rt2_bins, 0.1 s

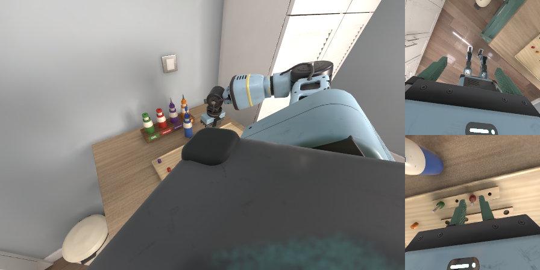R 336 -582 941, 12 -6 -99, -41 -91 0, 30. L 341 132 1274, 0 0 -100, 0 -100 0, 110. Base. Head -60 42. Camera 91 -72 1421, 37 -64 -67, -87 -50 0

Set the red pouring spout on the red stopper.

0 128 128 123 128 128 128 185 128 128 128 128 128 128 0 128 128 128 128 128
